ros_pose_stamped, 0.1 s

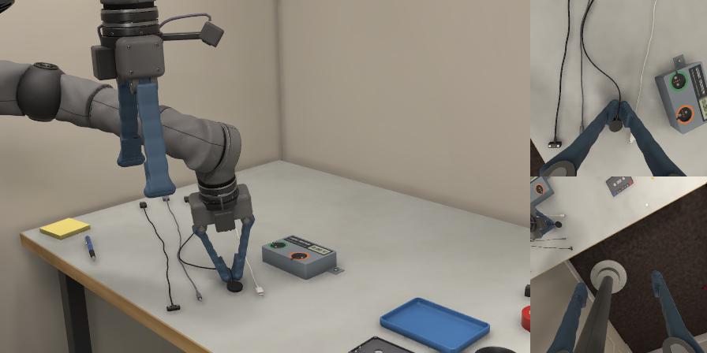R 419 -257 311, 0 0 -100, -7 -100 0, 124. L 641 14 18, 15 17 -97, 95 -30 10, 2. Camera 172 -1068 557, 43 85 -30, 89 -46 -4
right_pose: {position: {x: 0.4187, y: -0.2569, z: 0.3109}, orientation: {x: -0.999, y: 0.038, z: 0.000, w: 0.000}}
right_gripper: {position: 0.1240}
left_pose: {position: {x: 0.6411, y: 0.0139, z: 0.0183}, orientation: {x: -0.800, y: -0.589, z: -0.112, w: 0.021}}
left_gripper: {position: 0.0018}

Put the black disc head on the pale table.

left_pose: {position: {x: 0.6411, y: 0.0137, z: 0.0181}, orientation: {x: -0.800, y: -0.589, z: -0.112, w: 0.021}}
left_gripper: {position: 0.0138}
